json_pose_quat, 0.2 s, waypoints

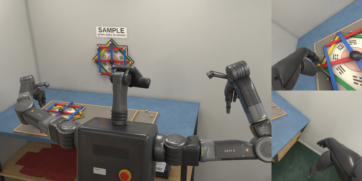R 366 -411 277, 0 0 -100, 100 0 0, 96, tips 15 -12 123, 21 106 124, 4 106 125, -13 107 122, -28 104 102. L 559 696 65, -1 -1 -100, -97 -24 1, 6, tips 15 -35 125, 24 -56 126, 6 -56 125, -10 -41 60, -22 -40 54. Base. Camera -858 -352 853, 88 26 -39, 28 -96 -3
{"right": {"position": [0.366, -0.411, 0.277], "rotation": [0.001, -0.707, -0.707, 0.001], "gripper": 0.096, "thumb": [0.015, -0.012, 0.123], "index": [0.021, 0.106, 0.124], "middle": [0.004, 0.106, 0.125], "ring": [-0.013, 0.107, 0.122], "little": [-0.028, 0.104, 0.102]}, "left": {"position": [0.559, 0.696, 0.065], "rotation": [0.008, 0.788, -0.615, 0.001], "gripper": 0.006, "thumb": [0.015, -0.035, 0.125], "index": [0.024, -0.056, 0.126], "middle": [0.006, -0.056, 0.125], "ring": [-0.010, -0.041, 0.060], "little": [-0.022, -0.040, 0.054]}, "base": [0.000, 0.000, 0.000]}

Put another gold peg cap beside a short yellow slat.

{"right": {"position": [0.365, -0.411, 0.278], "rotation": [0.001, -0.707, -0.707, 0.000]}, "left": {"position": [0.563, 0.702, 0.055], "rotation": [0.003, 0.790, -0.614, 0.000], "gripper": 0.000, "thumb": [0.016, -0.042, 0.123], "index": [0.023, -0.053, 0.124], "middle": [0.007, -0.053, 0.124], "little": [-0.021, -0.040, 0.054]}, "base": [0.000, -0.001, 0.000]}
